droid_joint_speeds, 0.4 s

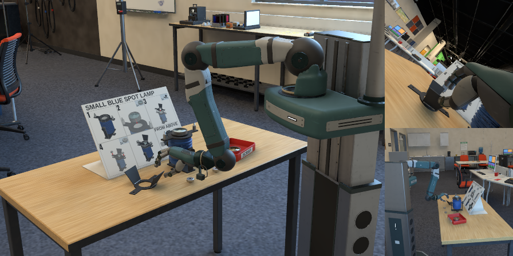R joints 45 86 115 -105 2, 407 -321 76, 53 -49 -70, 47 -51 72, 31, tips 15 24 125, 21 70 126, 4 70 125. Torso joints 815. Base. Camera 846 1191 745, -33 -89 -31, -94 35 -2

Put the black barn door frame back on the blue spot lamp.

[0.00, 0.19, -0.33, 0.14, 0.00, 0.79, 0.000, 0.018, -0.002, 0.000, -0.017, 0.000, 0.000, -0.010, 0.000, 0.000, 0.000, 0.000, 0.000]
